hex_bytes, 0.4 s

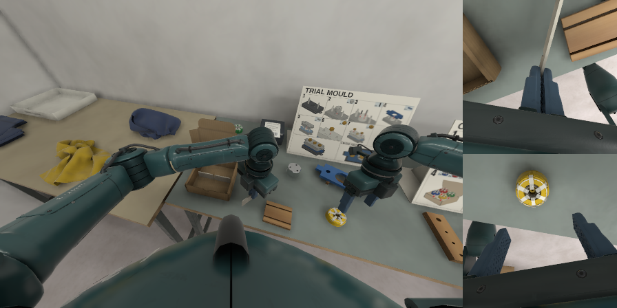R 362 422 205, 5 97 -22, 97 0 22, 80. L 69 437 250, 1 100 0, 61 -1 -80, 2. Base. Head 0 46. Camera 534, 0 72 70, 100 0 0

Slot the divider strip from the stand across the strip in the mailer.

8008008008008008004627B37007F27F480C45AF7F800800800800800
